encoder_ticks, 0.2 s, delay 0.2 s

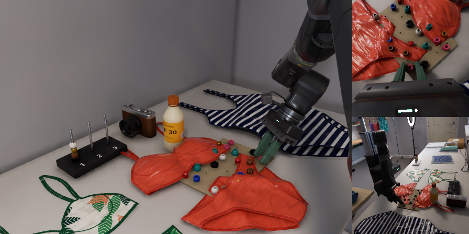R joints 44 68 55 30 70 58, 529 -380 25, 21 45 -87, 90 -43 0, 26. Torso joints 457. Base. Camera 77 274 526, 70 -55 -45, -62 -78 -1
2545,2819,2679,2394,2844,2705,26,457,0,0,2048

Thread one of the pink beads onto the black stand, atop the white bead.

2545,2819,2679,2394,2844,2705,0,457,0,0,2048
